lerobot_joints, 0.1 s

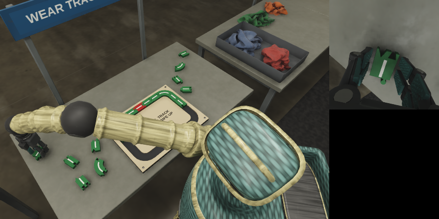R joints 117 -12 -20 67 28 -55 80, 946 -228 25, 0 0 -100, -99 10 0, 57. Torso joints 636. Base. Camera 221 263 1090, 9 -62 -78, -99 -14 0
{"j1.pos": 116.6, "j2.pos": -11.6, "j3.pos": -20.0, "j4.pos": 66.6, "j5.pos": 28.2, "j6.pos": -55.2, "j7.pos": 79.9, "grip.pos": 51, "t1.pos": 636.2, "forward.pos": 0.0, "left.pos": 0.0, "turn_left.pos": 0.0}

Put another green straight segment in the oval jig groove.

{"j1.pos": 116.6, "j2.pos": -11.6, "j3.pos": -20.0, "j4.pos": 66.5, "j5.pos": 28.2, "j6.pos": -55.3, "j7.pos": 80.0, "grip.pos": 30, "t1.pos": 636.2, "forward.pos": 0.0, "left.pos": 0.0, "turn_left.pos": 0.0}
